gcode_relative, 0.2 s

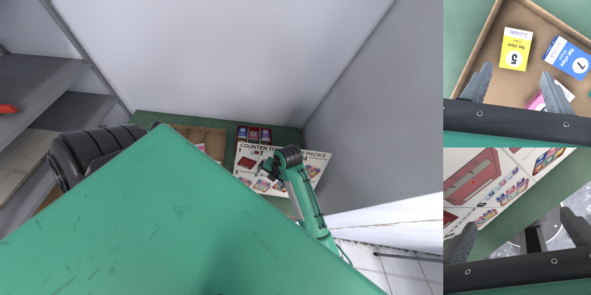R 423 24 1010, 0 0 -100, 0 -100 0, 110. L 207 560 924, -19 17 -97, 61 79 2, 64. Base. Camera 105 46 1658, 40 33 -85, 64 -77 0

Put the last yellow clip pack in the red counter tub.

T2 G91 G1 X1.5 Y-4.1 Z-33.9 A2.3 B3.1 C0.1 S64.1
